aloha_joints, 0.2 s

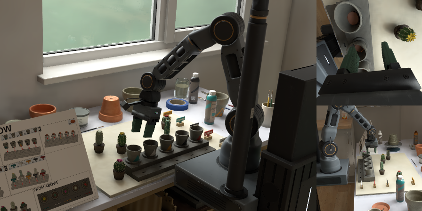R joints -26 12 127 21 38 -85, 367 192 133, -3 23 -97, 100 9 -1, 52. Torso joints 434. Base. Camera -858 1238 846, 69 -63 -35, -65 -75 7
[-0.446, 0.203, 2.225, 0.358, 0.671, -1.487, 0.55, 0.434, 0.000, 0.000, 0.000]

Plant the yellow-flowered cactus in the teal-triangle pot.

[-0.467, 0.288, 2.091, 0.179, 0.695, -1.076, 0.58, 0.434, 0.000, 0.000, 0.000]
